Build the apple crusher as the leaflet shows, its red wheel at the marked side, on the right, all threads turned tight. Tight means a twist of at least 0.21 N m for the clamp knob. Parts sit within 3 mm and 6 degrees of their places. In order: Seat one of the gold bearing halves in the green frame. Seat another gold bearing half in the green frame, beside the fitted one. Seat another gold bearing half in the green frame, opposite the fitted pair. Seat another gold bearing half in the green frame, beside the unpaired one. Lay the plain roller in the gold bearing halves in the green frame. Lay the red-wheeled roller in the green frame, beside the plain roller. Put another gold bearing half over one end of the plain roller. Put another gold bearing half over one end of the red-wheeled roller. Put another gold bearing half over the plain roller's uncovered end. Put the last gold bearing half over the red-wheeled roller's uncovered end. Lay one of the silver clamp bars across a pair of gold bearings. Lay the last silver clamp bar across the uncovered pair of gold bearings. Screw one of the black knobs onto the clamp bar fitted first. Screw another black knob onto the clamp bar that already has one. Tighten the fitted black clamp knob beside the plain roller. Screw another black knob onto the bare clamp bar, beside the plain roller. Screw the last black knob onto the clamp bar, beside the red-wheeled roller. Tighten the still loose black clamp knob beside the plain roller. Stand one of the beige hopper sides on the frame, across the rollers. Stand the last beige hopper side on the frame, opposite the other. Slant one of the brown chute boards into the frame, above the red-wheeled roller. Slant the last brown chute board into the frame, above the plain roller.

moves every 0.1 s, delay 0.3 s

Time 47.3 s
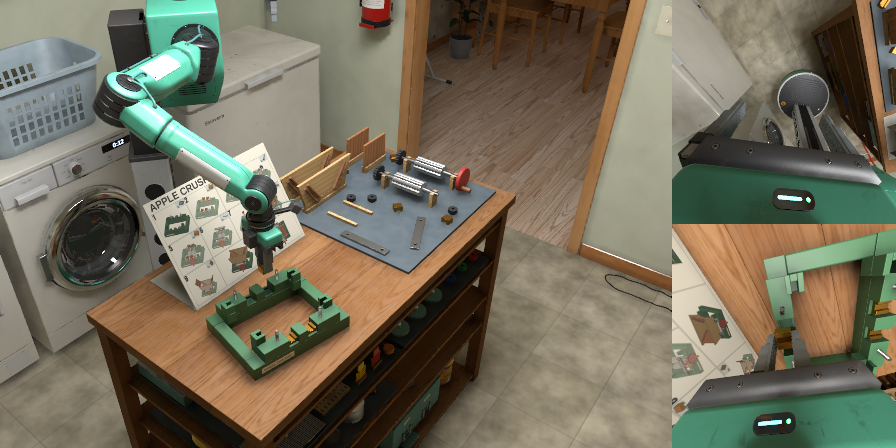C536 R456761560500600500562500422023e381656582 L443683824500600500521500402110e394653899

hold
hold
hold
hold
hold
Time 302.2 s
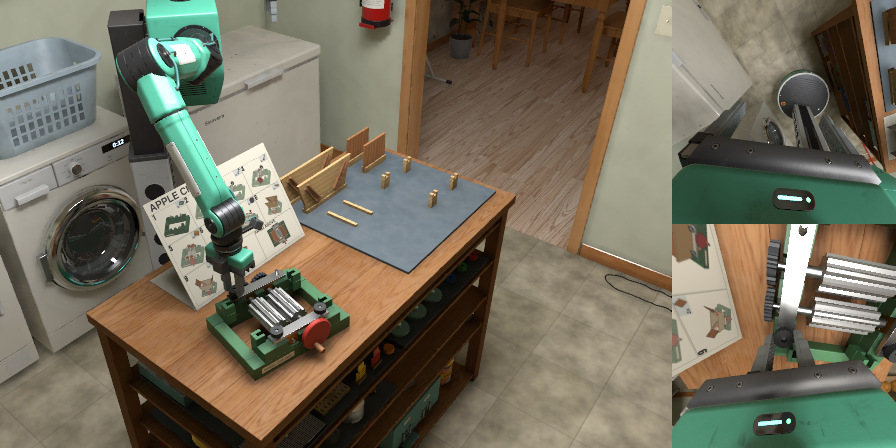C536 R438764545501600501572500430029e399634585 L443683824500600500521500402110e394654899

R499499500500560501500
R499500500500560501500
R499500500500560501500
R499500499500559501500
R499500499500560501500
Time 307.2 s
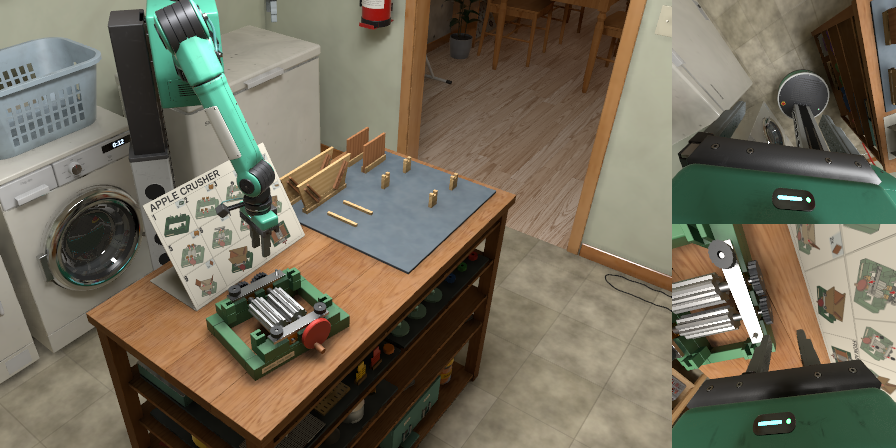C536 R453755574499600502439498579037e414618593 L443683824500600500521500402110e394654899

Re480511493
Re479513493
Re479514493
R500499501e479514494
Re479516494
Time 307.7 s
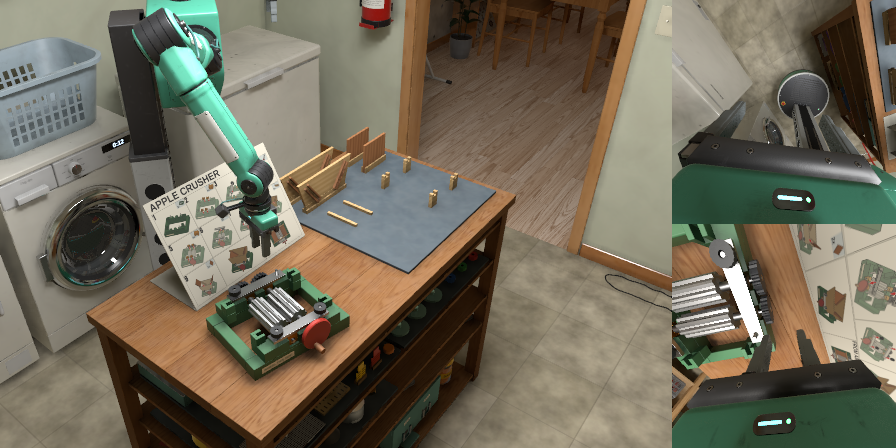C536 R452755574499600502438498579037e403623590 L443683824500600500521500402110e394654899

R503499510500493500507
R514498532501474500500
R523497552501458500500e512508496
R528497561501451500500e514513494
R528497561501450499500e518518493
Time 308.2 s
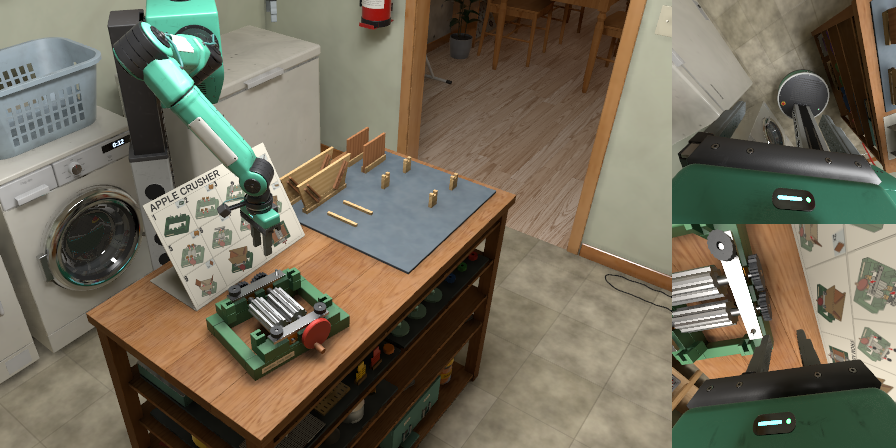C536 R455755579499600502427498568044e397629587 L443683824500600500522500402110e394654899

R527498560502450499500e521522492
R526498559502451499500
R527498560503451499500
R527497560503451499500
R527498560502451499500
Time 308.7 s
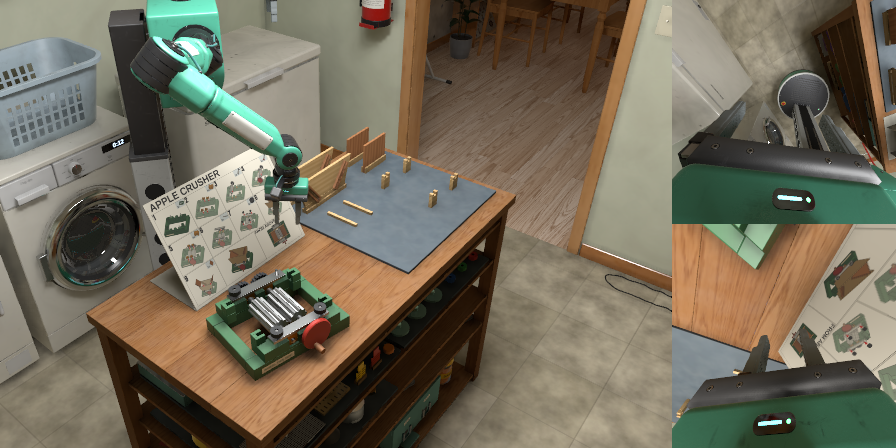C536 R471754611497600502401498485044e406639584 L443683824500600500521500402110e394654899

R527498560502451499500
R527498560503451499500
R526497560504451499500
R526497560504451498500
R526498560504451498500e549561524
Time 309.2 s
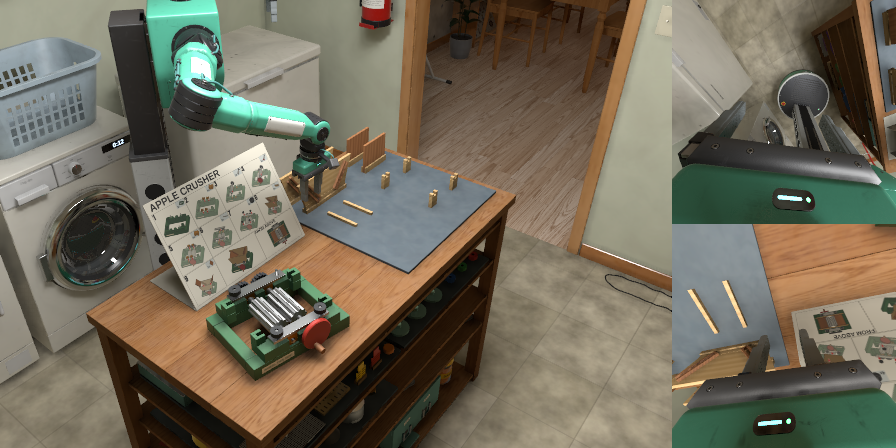C536 R486754642495600503450500413044e425663582 L443683824500600500521500402110e394654899

R526498561504451498500e552554531
R526498560503451498500
R526498560504451498500e553536542
R525498560504451498500
R526497561504451497500
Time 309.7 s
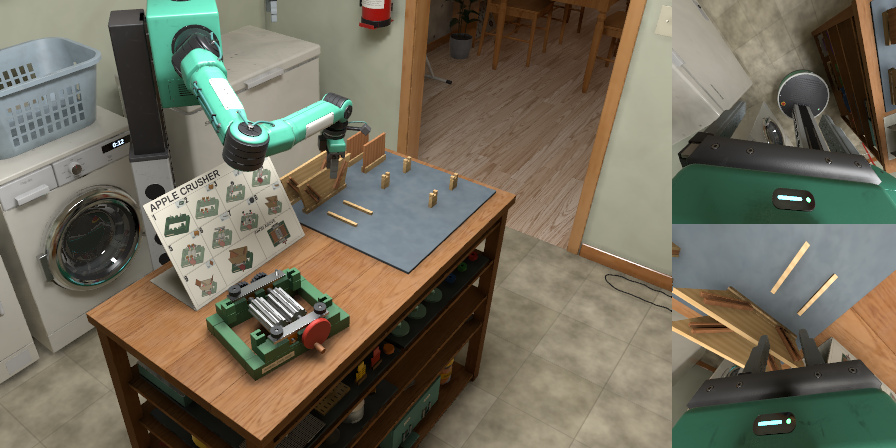C536 R500753674494600504537506407044e451693595 L443683824500600500521500402110e394654899

R525497561505451498500
R525497561505451498500
R525498560505451497500
R525498560505451497500
R526497560505450497500
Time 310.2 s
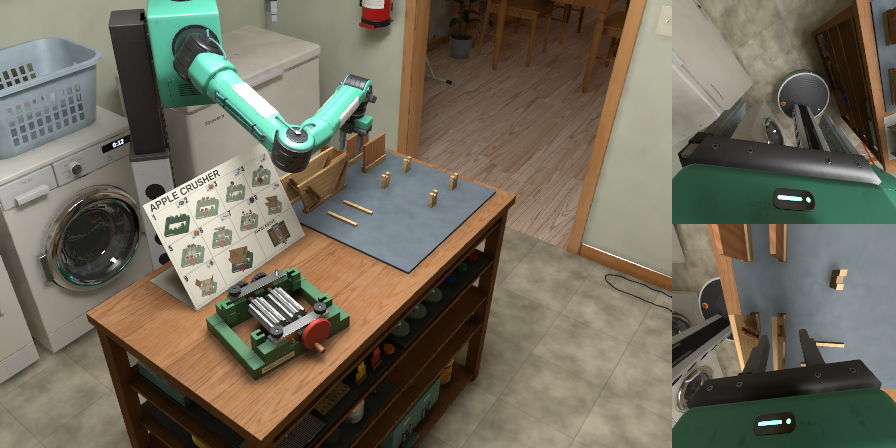C536 R515752706492599505595510471044e476705621 L443683824500600500521500402110e394654899

R526497559505452497500
R524499555506455497500
R520502546505462498500
R515508534504471498500
R509518521503481498500
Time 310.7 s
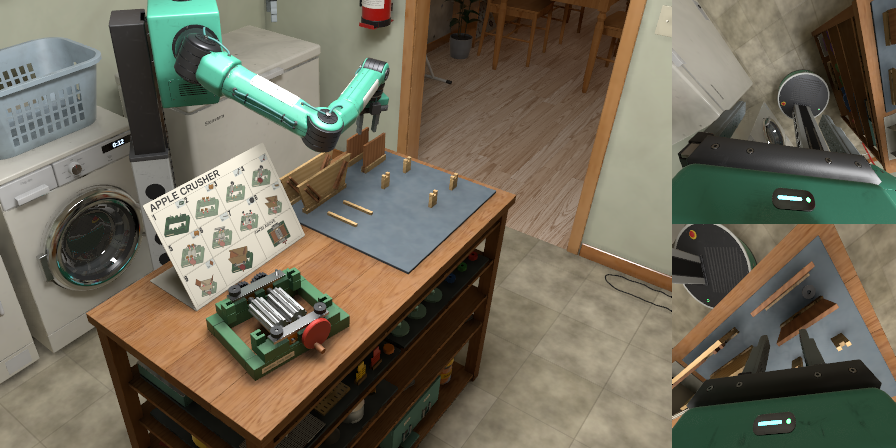C536 R528751737490599506583505555044e492704650 L443684824500600500521500402110e394654899

R505525510502490499500
R501525502
R500518499
R499509498
R499502499
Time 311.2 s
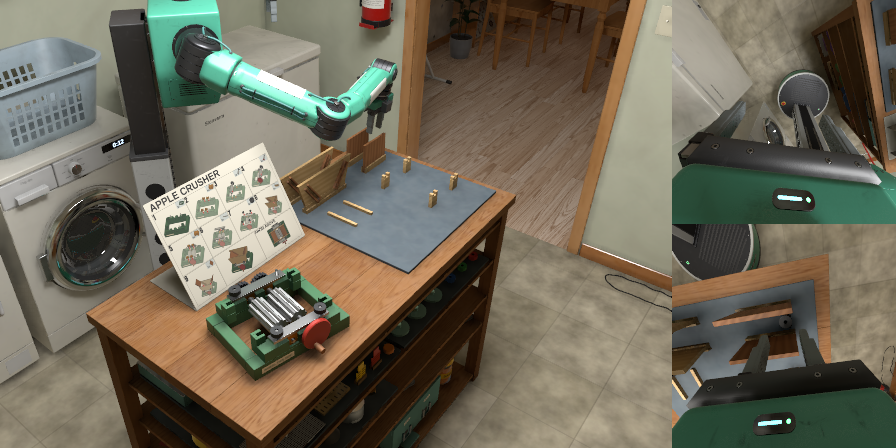C536 R533760748490599506561502579044e494706663 L443684824500600500521500402110e394654899

hold
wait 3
R499499497
hold
R499499497
hold
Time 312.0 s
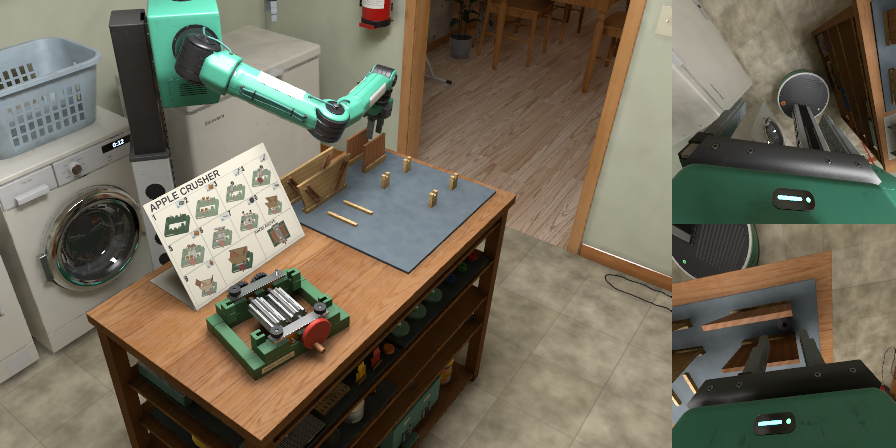C536 R533763748490599506562501579044e494707662 L443684824500600500522500402110e394654899

hold
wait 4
R500508499497499495500
R501518499494499490500
R501527499491500487500
R502529498491500486500
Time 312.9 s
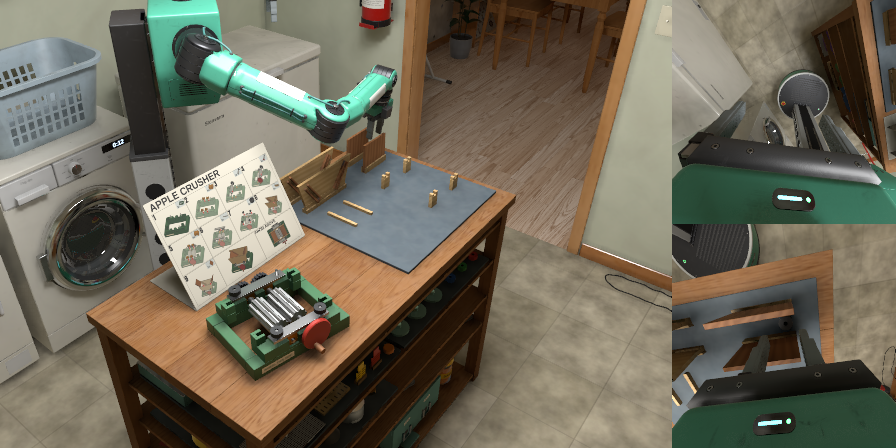C536 R534763747490599506562501579044e494707662 L443684824500600500521500402110e394654899

R500525499494500490500
R500518499498500495500
R500510498
R499503498
R499499499500500500500
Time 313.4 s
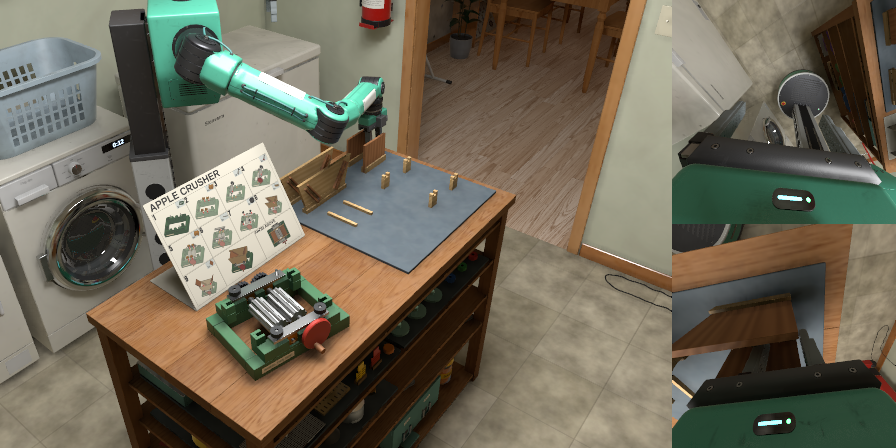C536 R535776747510599493561499579044e493711666 L443684824500600500521500402110e394654899

hold
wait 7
R499500499
R500503499
R500505499
R499505499
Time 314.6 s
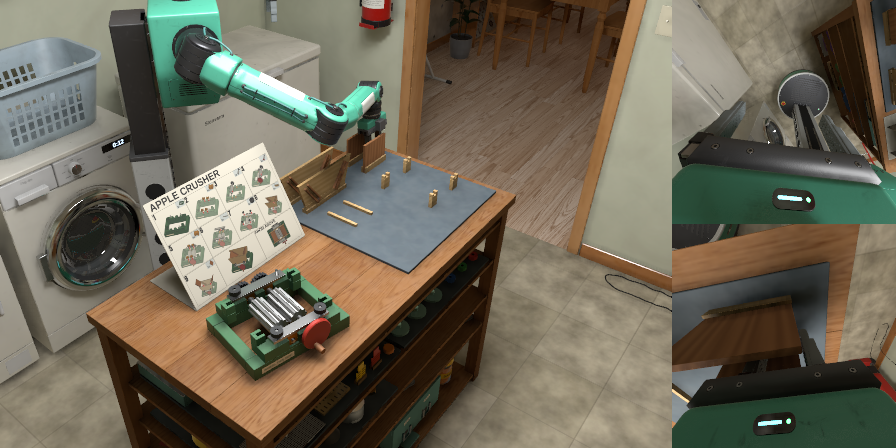C536 R535778747510599493561499579044e493711666 L443684824500600500521500402110e394654899

R499505499
R499505499
R499504499
hold
hold
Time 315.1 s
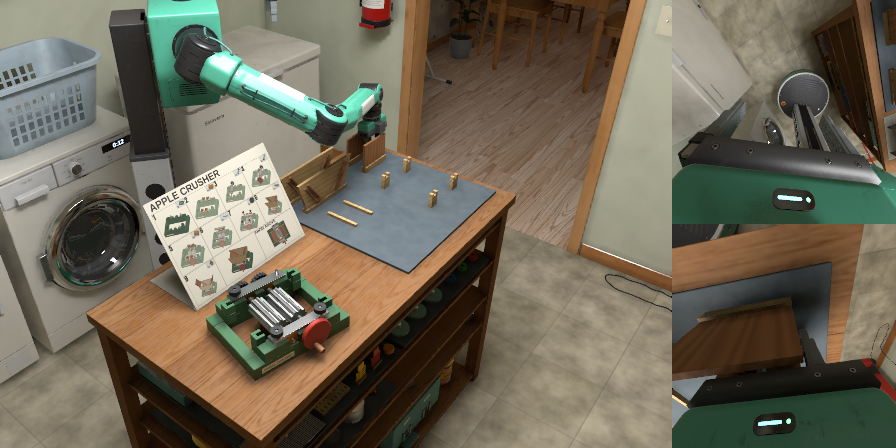C536 R535781747510599493561499579044e492712666 L443684824500600500521500402110e394654899

hold
R499499499500500500473
hold
hold
hold
hold
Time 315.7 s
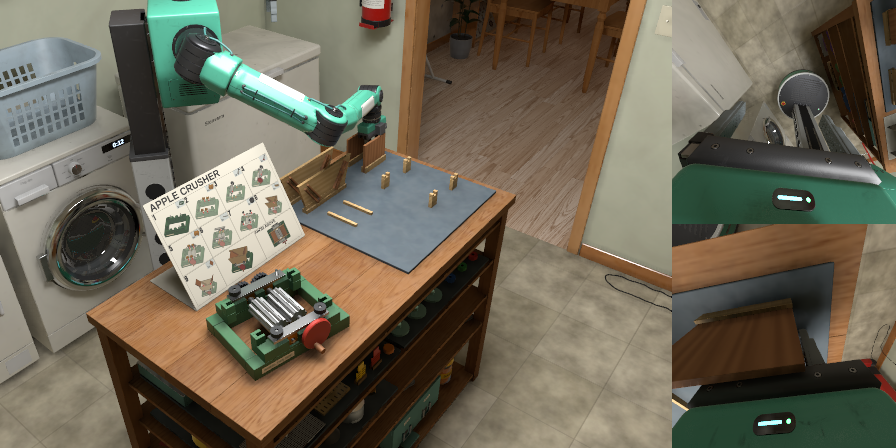C536 R535782747510599492561500579032e492712667 L443684824500600500521500402110e394654899

hold
R499489499
R499477499
R500464498
R500458498
R499454497
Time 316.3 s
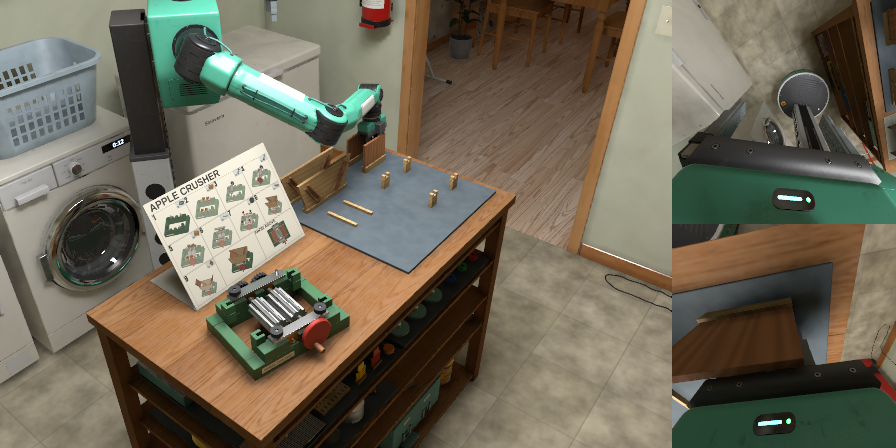C536 R535778747511599493561499579028e493711666 L443684824500600500521500402110e394654899

R498454496
R496457489e504485490
R492464478499501500500
R487475464
R483486453500502500500
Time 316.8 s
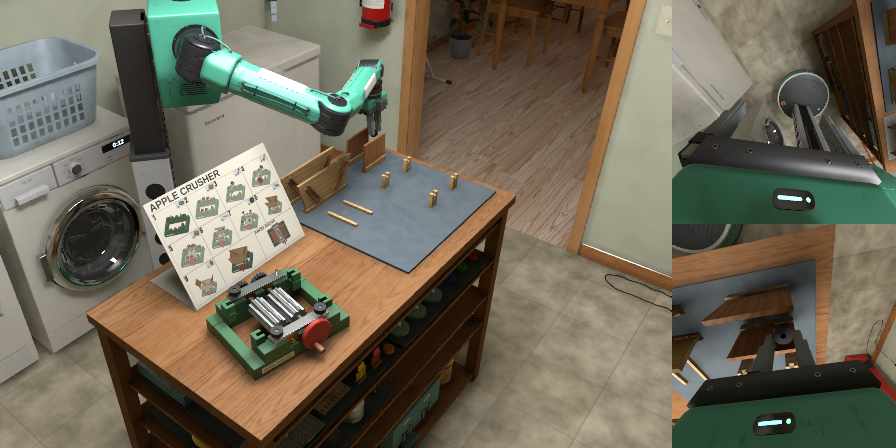C536 R534755745511599493561499579028e496701662 L443684824500600500521500402110e394654899

R481494444
R479498439500502501500
R477500436500502501500
R477501436500503501500
R477501438
